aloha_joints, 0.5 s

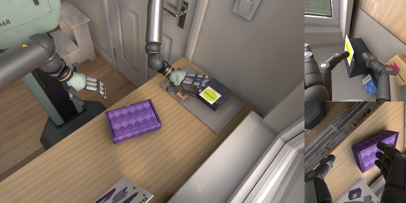R joints 86 10 -105 130 -70 -38 148, 343 65 911, 29 33 -90, 46 77 43, 93, tips 0 -56 145, 23 55 147, 0 54 147, -23 55 147. L joints 62 67 -120 102 43 -51 85, 601 454 867, 87 31 -39, -36 -13 -92, 29, tips 0 25 145, 23 -100 132, 0 -21 146, -23 -102 129. Torso joints 768. Base. Camera 848 -104 1608, -38 41 -83, 68 73 5
[1.089, 1.163, -2.091, 1.785, 0.747, -0.895, 1.480, 0.23, 0.000, 0.025, 0.145, 0.023, -0.100, 0.132, 0.000, -0.021, 0.146, -0.023, -0.102, 0.129, 1.500, 0.169, -1.839, 2.276, -1.227, -0.662, 2.578, 0.74, 0.000, -0.056, 0.145, 0.023, 0.055, 0.147, 0.000, 0.054, 0.147, -0.023, 0.055, 0.147, 0.768, 0.000, 0.000, 0.000]

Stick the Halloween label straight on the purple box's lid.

[1.094, 1.149, -2.049, 1.716, 0.644, -0.860, 1.557, 0.17, 0.000, 0.023, 0.145, 0.023, -0.103, 0.129, 0.000, -0.020, 0.147, -0.023, -0.103, 0.129, 1.500, 0.169, -1.839, 2.277, -1.227, -0.663, 2.579, 0.74, 0.000, -0.056, 0.145, 0.023, 0.055, 0.147, 0.000, 0.054, 0.147, -0.023, 0.055, 0.147, 0.768, 0.000, 0.000, 0.000]
